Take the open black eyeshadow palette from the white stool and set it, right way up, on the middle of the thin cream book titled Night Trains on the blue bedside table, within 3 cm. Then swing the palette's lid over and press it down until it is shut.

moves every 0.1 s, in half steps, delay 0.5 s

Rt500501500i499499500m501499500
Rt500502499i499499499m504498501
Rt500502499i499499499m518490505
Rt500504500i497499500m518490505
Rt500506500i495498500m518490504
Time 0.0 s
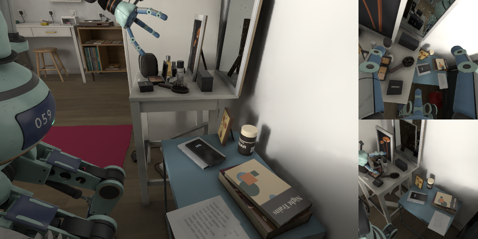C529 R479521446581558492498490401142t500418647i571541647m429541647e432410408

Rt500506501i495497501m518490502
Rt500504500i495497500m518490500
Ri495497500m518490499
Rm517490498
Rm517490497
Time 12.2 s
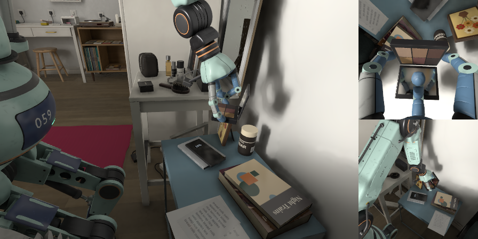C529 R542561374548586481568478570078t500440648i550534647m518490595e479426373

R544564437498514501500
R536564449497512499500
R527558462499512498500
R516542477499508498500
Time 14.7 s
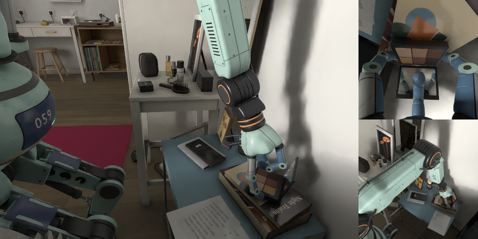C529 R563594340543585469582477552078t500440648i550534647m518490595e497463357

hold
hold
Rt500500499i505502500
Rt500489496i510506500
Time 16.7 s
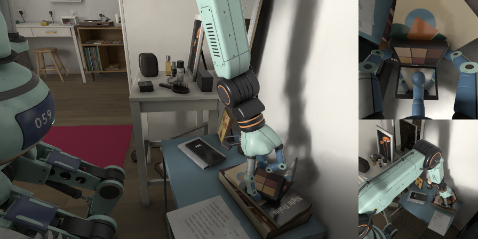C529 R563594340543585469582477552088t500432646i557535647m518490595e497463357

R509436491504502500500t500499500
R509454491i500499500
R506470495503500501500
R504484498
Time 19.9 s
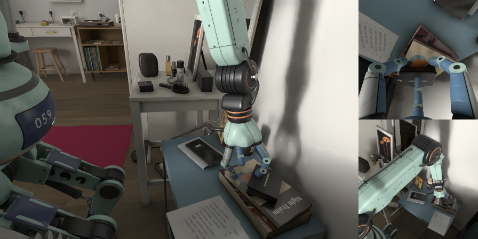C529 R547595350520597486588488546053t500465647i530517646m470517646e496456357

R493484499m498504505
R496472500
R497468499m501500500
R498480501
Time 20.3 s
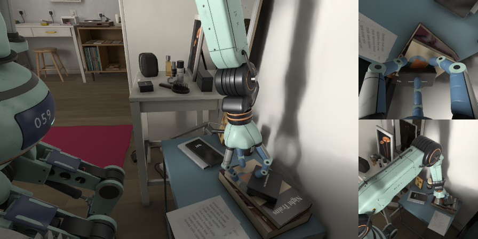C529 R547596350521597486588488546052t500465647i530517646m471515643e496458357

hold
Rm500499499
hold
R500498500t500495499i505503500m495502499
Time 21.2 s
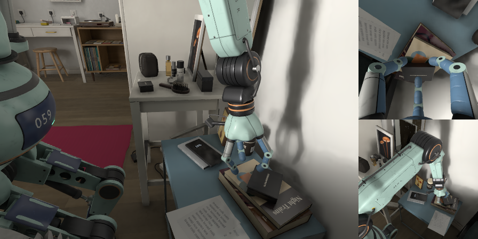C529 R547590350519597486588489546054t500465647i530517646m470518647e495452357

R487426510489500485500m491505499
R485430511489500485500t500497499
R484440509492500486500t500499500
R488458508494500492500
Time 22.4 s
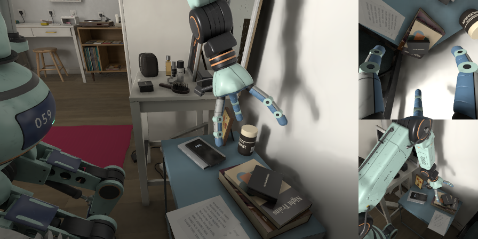C529 R542562353538589474585478548142t500418647i571541647m429541646e482428362

hold
hold
hold
hold
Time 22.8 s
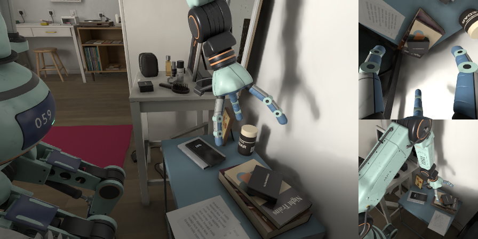C529 R542562353539588474585477548142t500418647i571541647m429541646e482427362

hold
hold
hold
hold
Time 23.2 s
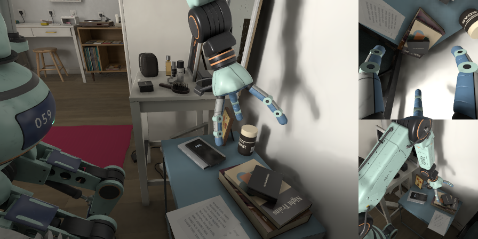C529 R542562353539588474585477548142t500418647i571541647m429541646e482427362

hold
hold
hold
hold
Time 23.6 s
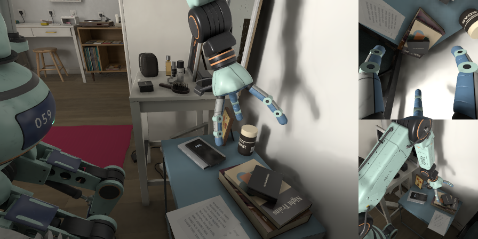C529 R542562353539588474585477548142t500418647i571541647m429541646e482427362

done
